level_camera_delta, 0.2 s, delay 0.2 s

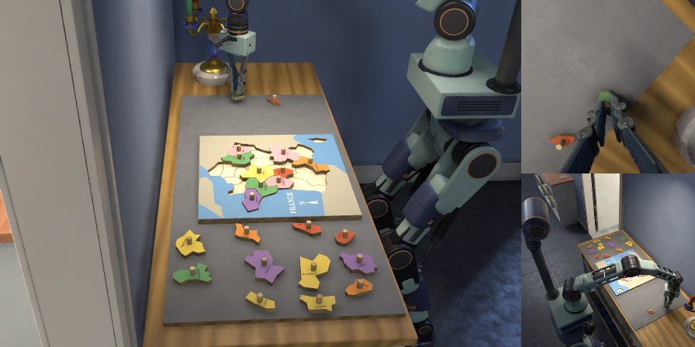R -51 789 1684, 0 100 0, -85 0 53, 10. Base. Camera 1650, 2 55 83, 100 -3 0

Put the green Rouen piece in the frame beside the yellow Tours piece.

R500463463500515500490
